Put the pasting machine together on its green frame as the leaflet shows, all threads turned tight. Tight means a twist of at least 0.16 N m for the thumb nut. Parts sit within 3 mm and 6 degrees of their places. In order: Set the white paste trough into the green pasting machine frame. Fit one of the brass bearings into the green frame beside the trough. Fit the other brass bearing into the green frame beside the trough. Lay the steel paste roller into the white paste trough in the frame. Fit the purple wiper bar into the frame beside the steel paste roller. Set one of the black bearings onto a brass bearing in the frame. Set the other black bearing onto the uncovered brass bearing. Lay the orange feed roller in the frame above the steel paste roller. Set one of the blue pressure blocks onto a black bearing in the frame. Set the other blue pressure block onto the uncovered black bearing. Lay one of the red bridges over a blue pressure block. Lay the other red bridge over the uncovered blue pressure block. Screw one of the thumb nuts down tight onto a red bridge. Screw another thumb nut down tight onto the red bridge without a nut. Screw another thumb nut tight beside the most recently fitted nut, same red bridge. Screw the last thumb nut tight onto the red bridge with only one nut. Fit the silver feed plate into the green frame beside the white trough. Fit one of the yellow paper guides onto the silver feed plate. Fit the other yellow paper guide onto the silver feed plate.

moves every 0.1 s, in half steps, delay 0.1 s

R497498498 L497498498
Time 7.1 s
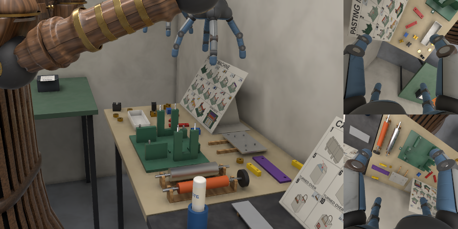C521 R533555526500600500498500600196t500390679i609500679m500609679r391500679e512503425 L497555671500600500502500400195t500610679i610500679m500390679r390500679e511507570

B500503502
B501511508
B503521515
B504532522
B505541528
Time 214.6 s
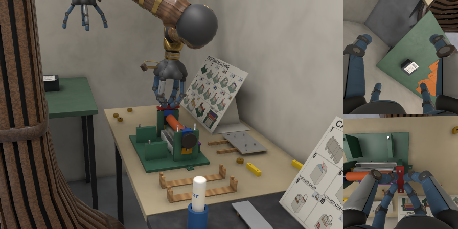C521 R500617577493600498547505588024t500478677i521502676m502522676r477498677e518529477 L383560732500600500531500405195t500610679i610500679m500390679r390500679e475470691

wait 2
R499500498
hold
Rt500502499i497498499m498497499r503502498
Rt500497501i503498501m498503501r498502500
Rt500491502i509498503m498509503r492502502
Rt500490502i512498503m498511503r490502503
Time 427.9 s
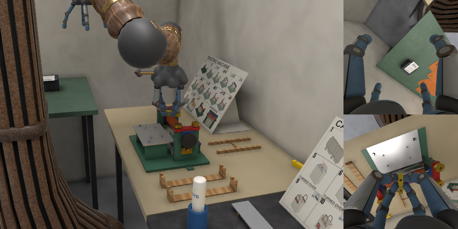C521 R499614547500600508568494573020t500480677i519502677m502519677r481499677e486535437 L383559732500600500531500405195t500610679i610500679m500390679r390500679e475470691

R423534533500466503500
R430538530500470500500
R454540517500480500500
R477536507500490500500
R490522501t501505498m493494497
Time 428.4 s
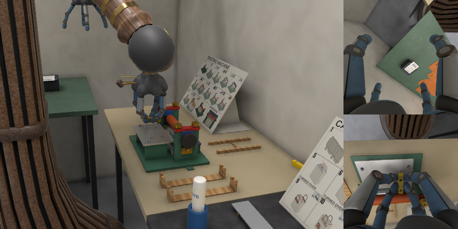C521 R482624554498600508546494588020t500480677i519502677m502519677r481499677e490539445 L383560732500600500531500405195t500610679i610500679m500390679r390500679e475470691

hold
hold
hold
hold
R499502498496500495500
R496506498494500490500
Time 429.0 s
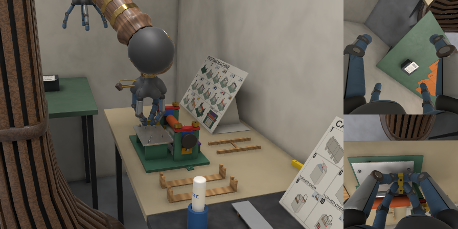C521 R481626554498600508546494589019t500480678i519502677m502519677r481499677e490540446 L383559732500600500531500405195t500610679i610500679m500390679r390500679e475470691

R495508497494498490500
R496508495495498494500
R497508497497500497500
R499508498
R499510498
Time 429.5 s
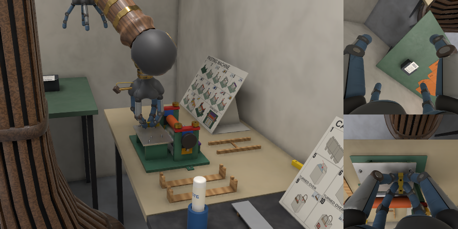C521 R481628554504600503545496589019t500480678i519502677m502519677r481499677e491542450 L383559732500600500531500405195t500610679i610500679m500390679r390500679e475470691

R499508498t501505497
R499504498
hold
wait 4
R499502496
hold
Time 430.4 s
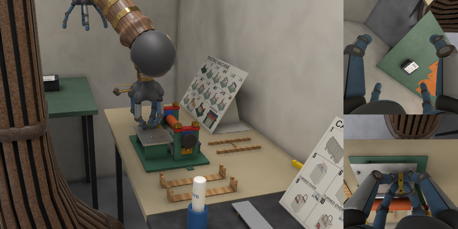C521 R481630554504600503545495589019t500480677i519502677m502519677r481499677e491543450 L383559732500600500531500405195t500610679i610500679m500390679r390500679e475470691

hold
R499500498
hold
Rt500503499i496496499m496497499r503504499
Rt500501500i499500500m500499500r501500500
Rt500499500i501500500m500501500r499500500
Rt500498500i502499500m499502500r498500500
Rt500497500i502499500m499503500r497501500
Rt500497500i503499500m499503500r497501500
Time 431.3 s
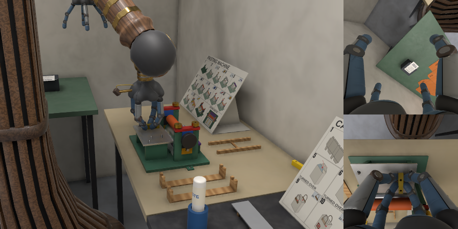C521 R481630554504600503545495589022t500478678i520503678m503520678r480498678e491543450 L383559732500600500531500405195t500610679i610500679m500390679r390500679e475470691

Rt500496500i504499500m499504500r496501500
Rt500498500i504499500m500504500r496501500
Rt500498501i504499501m499504501r496501501
Ri504499501m499503501r496501501
Rt500498501m499502501
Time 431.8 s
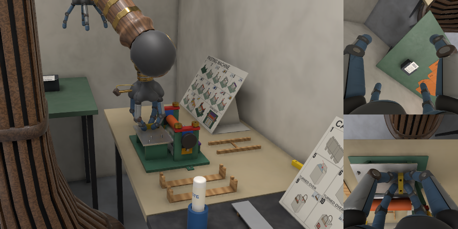C521 R481630554504600503545495589031t500474678i525501678m502525678r475499678e491543450 L383559732500600500531500405195t500610679i610500679m500390679r390500679e475470691

hold
R496496495t500495500i504500500m499503500r497500500
R490490495t500495501i504499500
R492476497t500497500
R495456497t500500501m500502500
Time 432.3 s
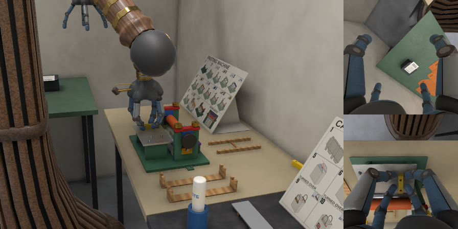C521 R480629553504600503545495589039t500470679i529500678m500529678r471500678e491542449 L383559732500600500531500405195t500610679i610500679m500390679r390500679e475470691

R499434498t500501500
R500416497
R509418495500504500500
R523438493500508500500
R548464487498516501500t500494500i505500500m500506500r494500500
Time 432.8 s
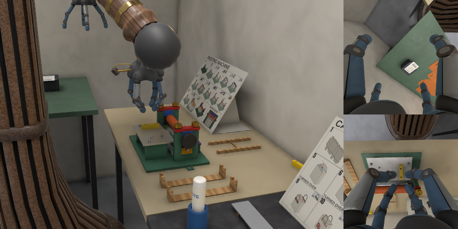C521 R481611553505600503546495589041t500470679i531500679m500530678r470500678e494538448 L383559732500600500531500405195t500610679i610500679m500390679r390500679e475470691

R575486479498524501500t500488500i511500500m500511500r488500500
R591498476500530500500t500484500i516500500m500516500r484500500
R598500475500532500500t500483500i518500501m500518501r482500501
R598498475500532500500t500483500i518500501m500518501r482500501
R598498475500532500500t500483500i518500500m500518500r482500500e500494494
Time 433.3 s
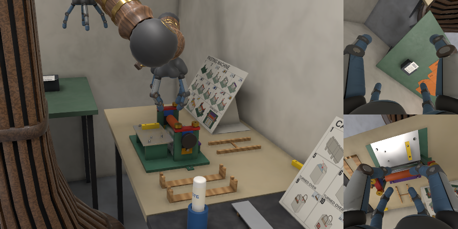C521 R504606547504600501568497574079t500450679i549500679m500549679r451500679e492535443 L383559732500600500531500405195t500610679i610500679m500390679r390500679e475470691

R598500475500532500500t500483500i518500500m500518500r482500500e506494500
R599500477500532500500t500483500i518500500m500518500r482500500
R598500475500532500500t500483500i518500500m500518500r481500500
R598498475500532500500t500483500i518500500m500518500r481500500
R598498475499532498500t500483499i518500499m500518499r482500499
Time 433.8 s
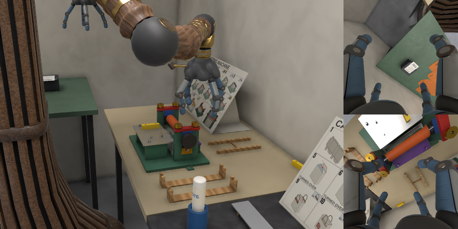C521 R533607540502600500587498549135t500422679i577500680m500577679r423500679e492535443 L383559732500600500531500405195t500610679i610500679m500390679r390500679e475470691

R598500475500532497500t500484499i518500499m500518499r482500499e522494518
R596506476502532499500t500483500i518500500m500518500r482500500e524494521
R595514475500532500500t500483500i518500500m500518500r482500500e524498527
R594524476499532498500t500491501i513500500m500513500e523502533
R591534476500530497500t500495501e523504535
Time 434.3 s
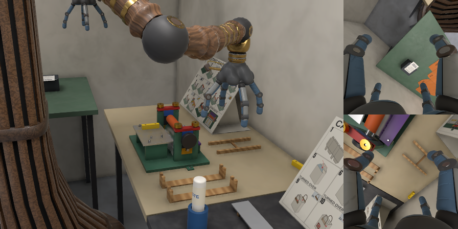C521 R560609534500600500598500519193t500394679i606500679m500606679r393500679e498534448 L383559732500600500531500405195t500610679i610500679m500390679r390500679e475470691

R589540477500528497500t500496500e524504540
R588542479500528497500t500498499e530502546
R586542480500528497500e531502550
R583542480500528497500e532500554
R569536482500524497500e529498551
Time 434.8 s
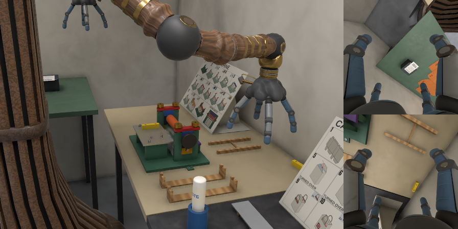C521 R586620528499600500600501491196t500390679i610500679m500610679r391500679e505534460 L383559732500600500531500405195t500610679i610500679m500390679r390500679e475470691

R549524486500516497500e523496541
R529514493500510497500e515496526
R510504496
hold
hold
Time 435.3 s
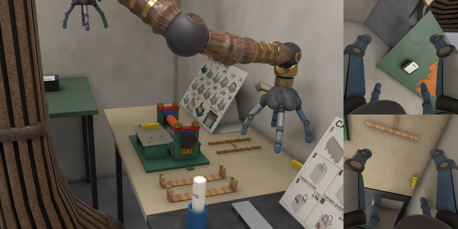C521 R596626525499600500598501479196t500390678i610500679m500610679r391500679e511533468 L383559732500600500531500405195t500610679i610500679m500390679r390500679e475470691

hold
hold
R497500500
R497508500e504510510 L499510498e505510493
R497524500e505526509 L497526500e505528493
R497540500e505540509 L497538500e505542493
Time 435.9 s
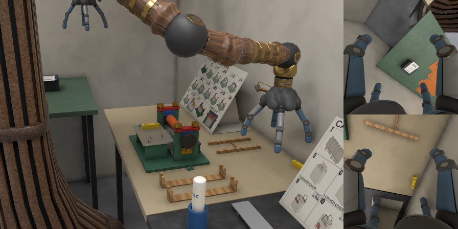C521 R596626525500600500598500479196t500390678i610500679m500610679r391500679e510534468 L383560732500600500531500405195t500610679i610500679m500390679r390500679e475470691

R499546498e504544510 L499546498e505548493
R499548498e502542511 L499548498e505548493
R499542498e504538510 L497542497e503542495
R499530498e505534506 L496532498e503534495
R499514498e507526502 L497518500e505524493
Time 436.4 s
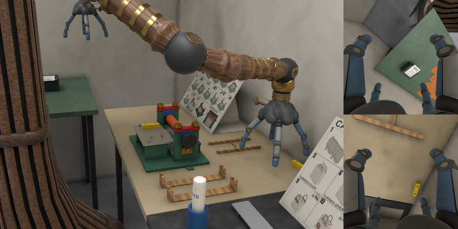C521 R596639525500600500598500480196t500390678i610500679m500610679r391500679e510546469 L383573732500600500531500405195t500610679i610500679m500390679r390500679e475483691

L499504498
hold
hold
hold
R497500500
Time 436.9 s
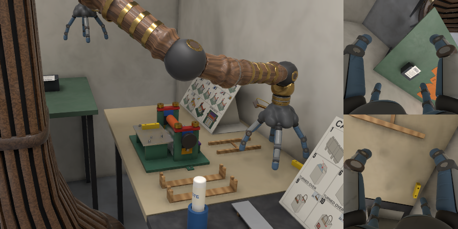C521 R596641525500600500598500479196t500390678i610500679m500610679r391500679e510549468 L383575732500600500531500405195t500610679i610500679m500390679r390500679e475485691

R496500501
R497498503
hold
R497498500
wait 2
R499516498499500498500
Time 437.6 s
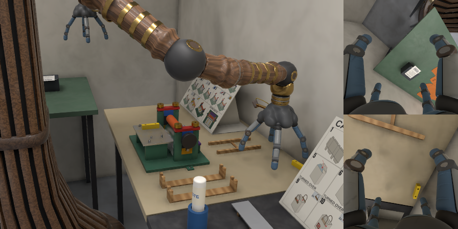C521 R595641526500600500598500479196t500390678i610500679m500610679r391500679e510550468 L383575732500600500531500405195t500610679i610500679m500390679r390500679e475485691

R497532500
R496532501
R495520497
R486508493
R475502487
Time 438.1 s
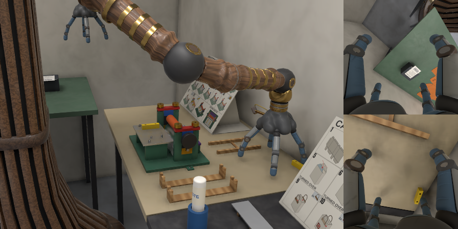C521 R595648526500600500598500479196t500390678i610500679m500610679r391500679e509552470 L383575732500600500531500405195t500610679i610500679m500390679r390500679e475485691

R471500485
R471498485e487504479
R472498487e488502481
R474498488e488504486
R485498492
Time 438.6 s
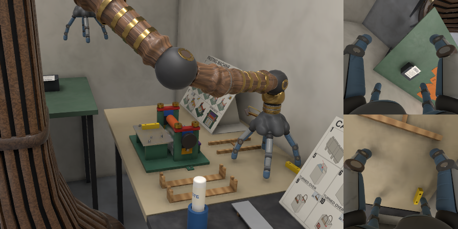C521 R588648522501600500598499479196t500390678i610500679m500610679r391500679e504555463 L383575732500600500531500405195t500610679i610500679m500390679r390500679e475485691

R495498497
R500490500
R500482500
R500486500
hold
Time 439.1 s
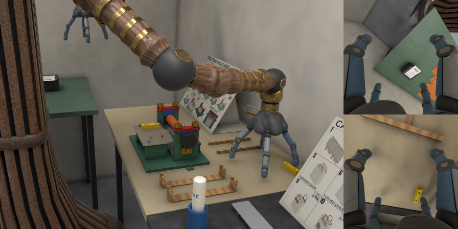C521 R587647522500600500598499480196t500390678i610500679m500610679r391500679e503554461 L383575732500600500531500405195t500610679i610500679m500390679r390500679e475485691

hold
R499498498
R499496498500498500500
R499490498500496500500
R499484498500492500500
R502482499500484500500
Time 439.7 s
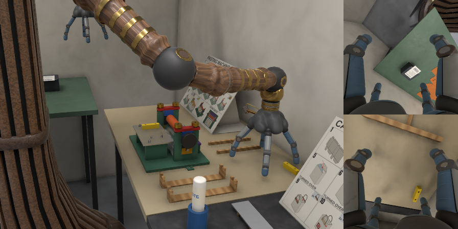C521 R587645522500600500598500481196t500390678i610500679m500610679r391500679e503554461 L383575732500600500531500405195t500610679i610500679m500390679r390500679e475485691

R503484497500480500500
R502486499500478500500
R500488497500476500500t500504500i497500500m500497500r503500500
R502488496500476500500t500509500i491500500m500491500r508500500
R503490497500476500500t500512501i489500500m500488500r512500500e517482504
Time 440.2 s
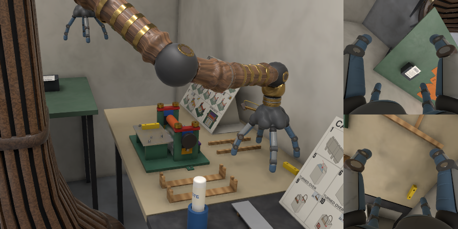C521 R588641521500600500600500500196t500391679i609500679m500609679r392500679e505551460 L383575732500600500531500405195t500610679i610500679m500390679r390500679e475485691

R503490497498476501500t500510500i489500499m500489499r511500499
R503490497498476501500t500507500i490500500m500489500r511500500
R503492497500476500500t500505500i489500500m500489500r511500500
R502492499500476500500t500505500i488500500m500488500r512500500
R502492499500476500500t500506500i489500500m500488500r512500500
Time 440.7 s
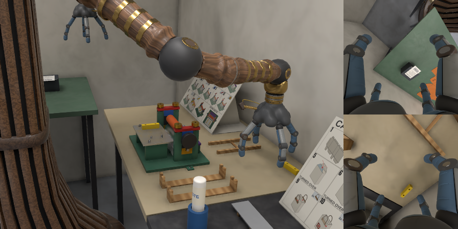C521 R589639521500600499597500524165t500407679i591500679m500591679r410500679e507547459 L383575732500600500531500405195t500610679i610500679m500390679r390500679e475485691

R503492497500476500500t500507500i489500500m500488500r512500500
R502492496500476500500t500508500i489500500m500488500r512500500
R503492497500476500500t500509500i489500500m500488500r512500500e512484505
R503494497500476500500t500509500i488500500m500488500r512500500e514484507
R503494497500476500500t500509500i488500500m500488500r512500500
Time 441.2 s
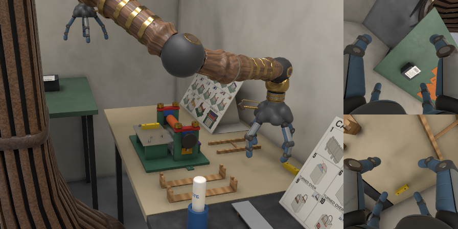C521 R590637520500600499589500547134t500418679i574500679m500572679r429500679e509544458 L383575732500600500531500405195t500610679i610500679m500390679r390500679e475485691

R502494499498476501500t500509500i488500500m500488500r512500500
R502492499498476501500t500510500i488500500m500488500r512500500
R502492499499476498500t500511500i488500500m500488500r512500500
R502492496499476498500t500512500i487500500m500488500r512500500
R502492496500476500500t500512500i487500500m500488500r512500500
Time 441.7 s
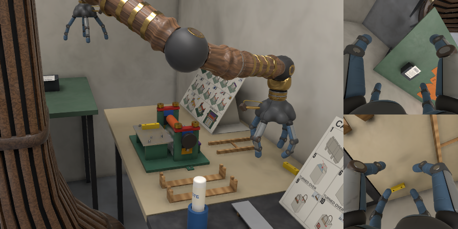C521 R591636520500600498577501564104t500432679i557500679m500556679r445500679e511541458 L383575732500600500531500405195t500610679i610500679m500390679r390500679e475485691

R502494499500476500500t500513500i487500500m500488500r512500500
R502494499500476500500t500513500i487500500m500487500r512500500
R503492497500476500500t500513500i488500500m500489500r511500500e512486505
R503492497500476500500t500513500i494500500m500494500r506500500e512484505
R502494499500476500500t500513500i496500500m500496500r504500500
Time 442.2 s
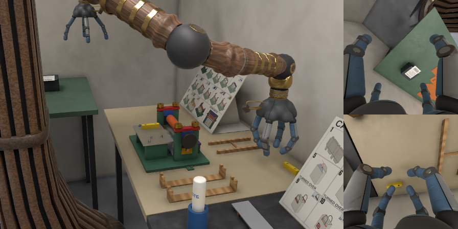C521 R592634519501600497557502582061t500455679i536500679m500535679r465500679e512538458 L383575732500600500531500405195t500610679i610500679m500390679r390500679e475485691

R502494499499476498500t500503499i494500498m500495498r505500498
R503492497499476498500t500504497i490500496m500491496r509500496
R503492497500476500500t500501500i499500500m500499500r501500500
R502494496500476500500t500505499i498500499m500498499r502500499
R500494497499476498500t500507499i495500498m500495498r505500498
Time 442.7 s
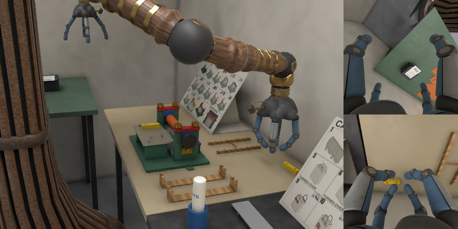C521 R594633519502600497536502593042t500466678i527500677m500527677r473500677e513536457 L383575732500600500531500405195t500610679i610500679m500390679r390500679e475485691

R502492499499476498500t500506498i493500497m500493497r507500497
R503492497500476500500t500497501i504500502m500505502r495500502
R503494497500476500500t500496502i508500503e510488505
R502494499500476500500t500497502
R503492497500476500500
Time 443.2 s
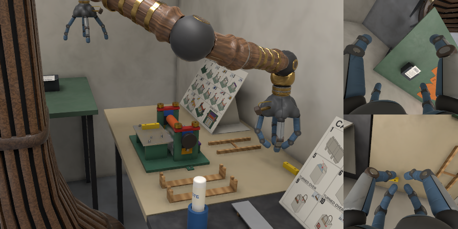C521 R595631518503600497513503599041t500468678i528500678m500528678r472500678e514533457 L383575732500600500531500405195t500610679i610500679m500390679r390500679e475485691

R502492496499476498500
R500492497499476498500
R502492499500476500500
R503494497500476500500
R503494497500476500500
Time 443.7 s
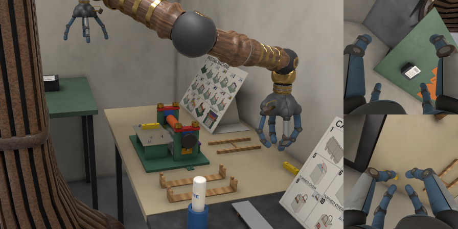C521 R596630518504600497489503599043t500468679i531500679m500531678r469500678e515531456 L383575732500600500531500405195t500610679i610500679m500390679r390500679e475485691

R503492497500476497500e510488505
R503492497500476497500
R502492496500476500500
R502492496500476500500
R503492497500476500500
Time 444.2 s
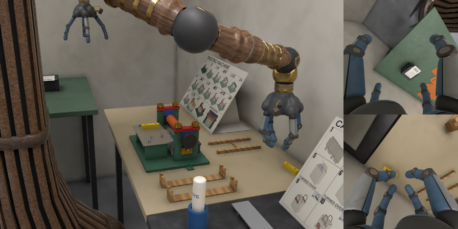C521 R597628517505600498466504594044t500468679i531500679m500531678r469500678e515528455 L383575732500600500531500405195t500610679i610500679m500390679r390500679e475485691

R503492497499476498500
R503492497499476498500
R503490497502476499500
R503492497502476499500
R505492496499476498500
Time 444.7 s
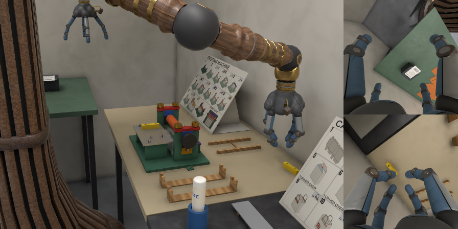C521 R599626517506600499445504583044t500468679i531500679m500531678r469500678e515527454 L383575732500600500531500405195t500610679i610500679m500390679r390500679e475485691

R505492496500476500500e508488506
R503490497500476500500
R503490497499476498500
R505490496502476499500
R505490496502476499500
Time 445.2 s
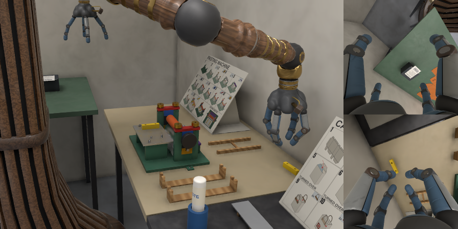C521 R600624516507600500427505568044t500468679i531500679m500531678r469500678e516524454 L383575732500600500531500405195t500610679i610500679m500390679r390500679e475485691

R505488496500476500500
R506488498500476500500
R507486496500476497500 L497500500
R509486495500476497500
R509484495500478500500e508486509
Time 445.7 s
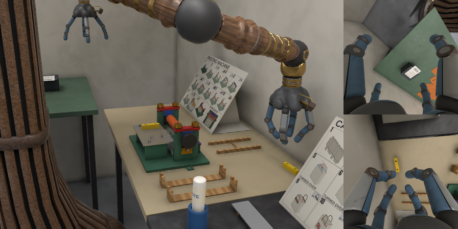C521 R602622515507600502414505551044t500468679i531500679m500531678r469500678e516522453 L383575732500600500531500405195t500610679i610500679m500390679r390500679e475485691

R509482495500484500500
R512482492500492500500
R512482492500496500500
R516478494
R517476493
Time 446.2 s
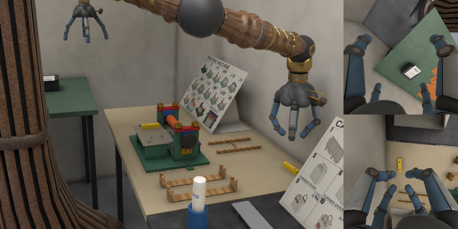C521 R606618514507600503407505537044t500468679i531500679m500531678r469500678e518519454 L383575732500600500531500405195t500610679i610500679m500390679r390500679e475485691

R510482494
hold
R499498498
hold
hold
R503500497
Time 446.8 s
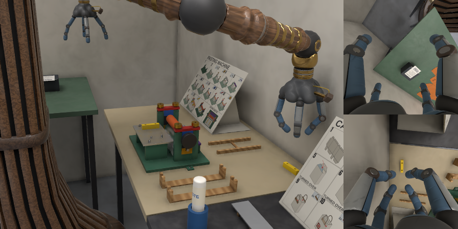C521 R609614512507600503407505536044t500468679i531500679m500531678r469500678e519518455 L383575732500600500531500405195t500610679i610500679m500390679r390500679e475485691

R507502496
R506516498
R502534499
R499550498
R497562500e503532527
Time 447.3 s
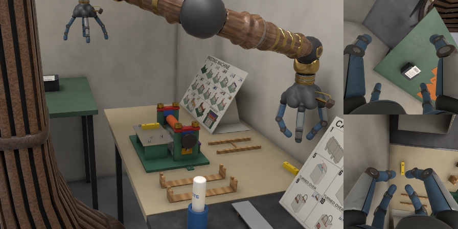C521 R611620512507600503407505536044t500468679i531500679m500531678r469500678e519520457 L383575732500600500531500405195t500610679i610500679m500390679r390500679e475485691

R497568500e502534530
R497566500e501536531
R497560500e501534531
R497552500e500530530
R497538500e501522526
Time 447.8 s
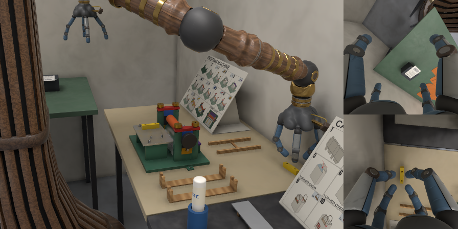C521 R611638512507600503407505536044t500468679i531500679m500531678r469500678e519529463 L383575732500600500531500405195t500610679i610500679m500390679r390500679e475485691

R497524500
R499508498
R497500500
hold
hold
hold
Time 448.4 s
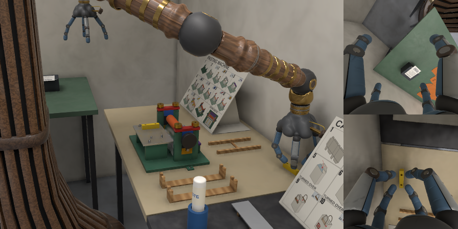C521 R611643512507600503407505536044t500468679i531500679m500531678r469500678e519532466 L383575732500600500531500405195t500610679i610500679m500390679r390500679e475485691

hold
hold
R497496500
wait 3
R497514500500502500500
R497530500t500503500i498500500m500498500r502500500
R498534501t500505500i496500500m500496500r504500500
